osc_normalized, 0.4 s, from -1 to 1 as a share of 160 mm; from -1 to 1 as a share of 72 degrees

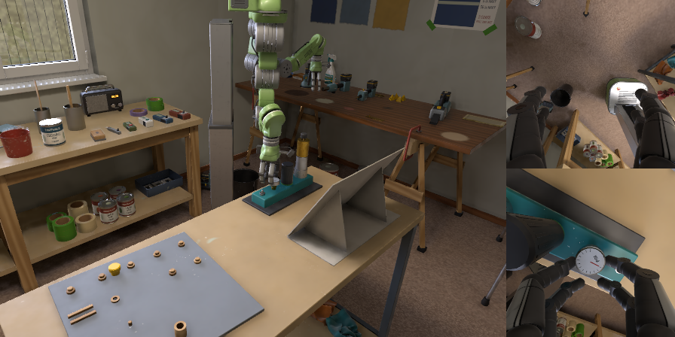R 81 -477 90, 0 0 -100, -34 -94 0, 39, tips 18 -27 147, 18 28 147, -18 17 144, -18 -17 144. L 415 457 233, 0 0 -100, 0 -100 0, 126, tips 18 74 147, 18 -74 147, -18 -74 147, -18 74 147. Base. Camera -43 -1734 751, 4 90 -44, 100 -4 2

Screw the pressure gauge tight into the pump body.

[0.000, -0.006, 0.000, 0.001, 0.001, 0.019, 0.33, -0.004, -0.065, 0.015, 0.000, 0.062, 0.013, 0.000, 0.003, -0.007, 0.000, -0.006, -0.002, 0.000, 0.000, 0.000, 0.000, 0.000, 0.000, -1.00, 0.000, 0.000, 0.000, 0.000, 0.000, 0.000, 0.000, 0.000, 0.000, 0.000, 0.000, 0.000, 0.000, 0.000, 0.000]
